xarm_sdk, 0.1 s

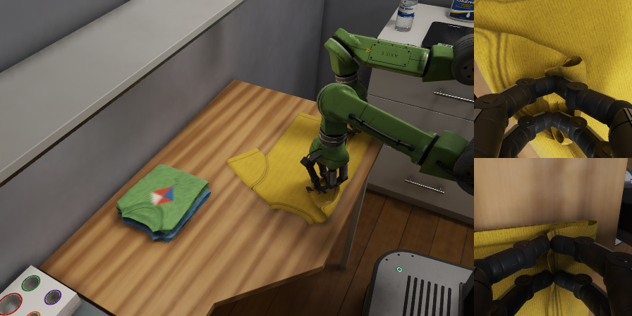R 394 -158 28, -26 4 -97, -96 12 26, 0, tips 18 -8 144, 18 6 142, -18 7 143, -18 -7 143. L 417 89 27, 1 -1 -100, 86 -51 1, 0, tips 18 5 145, 18 -4 145, -18 -5 145, -18 4 145. Base. Camera 309 840 802, 31 -67 -68, -92 -39 -4
right.set_servo_cartesian([394.4, -158.5, 28.4, 164.9, 0.2, -97.3])
right.set_gripper_position(0)
right.move_thumb(18.3, -8.4, 144.0)
right.move_index(18.4, 5.5, 142.3)
right.move_middle(-18.4, 7.3, 143.4)
right.move_ring(-18.4, -7.3, 143.5)
left.set_servo_cartesian([417.5, 89.1, 27.0, 179.6, 0.1, 59.3])
left.set_gripper_position(0)
left.move_thumb(18.3, 5.4, 145.1)
left.move_index(18.4, -3.6, 144.9)
left.move_middle(-18.4, -4.6, 144.6)
left.move_ring(-18.4, 4.5, 145.0)
base.move(0.0, 0.0, 0.0)

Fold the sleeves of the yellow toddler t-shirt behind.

right.set_servo_cartesian([395.7, -158.7, 26.7, 165.0, 0.1, -97.3])
right.move_thumb(18.3, 18.5, 126.9)
right.move_index(18.4, -29.5, 117.2)
right.move_middle(-18.4, -29.7, 117.1)
right.move_ring(-18.4, 29.5, 117.2)
left.set_servo_cartesian([417.6, 88.9, 24.3, 179.9, -0.2, 59.3])
left.move_thumb(18.3, -24.8, 123.6)
left.move_index(18.4, 37.3, 110.4)
left.move_middle(-18.4, 36.4, 111.3)
left.move_ring(-18.4, -37.6, 111.0)
